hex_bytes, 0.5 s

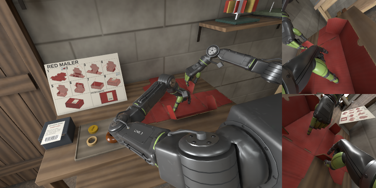R 281 480 757, -3 99 11, -98 -1 -21, 11, tips 15 28 124, 15 65 125, 7 44 73, -10 40 65, -21 39 58. L 192 525 604, 0 100 1, -86 1 -51, 68, tips 16 11 124, 16 -102 125, 7 -43 74, -10 -40 66, -21 -39 60. Base. Camera 1379, -4 57 82, 100 8 0

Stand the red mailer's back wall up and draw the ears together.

7A68068107EC7CA7E7EC88007F28028057F680B7F47FE7FA800800810800800800800800800800800800710800800800800800800800800800800800800800800800800800800
